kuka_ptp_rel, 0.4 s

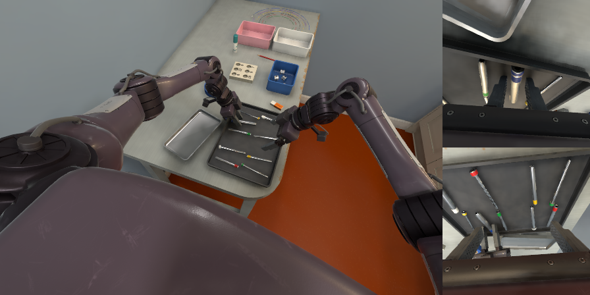R joints 60 7 -59 56 -76 -13 27, 540 82 945, -7 50 -86, -99 -13 0, 110. L joints 57 31 -65 39 -63 5 16, 619 237 840, 16 -44 -88, 95 32 0, 29. Torso joints 826. Camera 116 36 1520, 44 25 -86, 50 -87 0

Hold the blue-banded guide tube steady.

L: PTP_REL {A1 -0.02, A2 -0.08, A3 -0.04, A4 -0.19, A5 -0.02, A6 0.15, A7 -0.11}
L: GRIP(0.4)
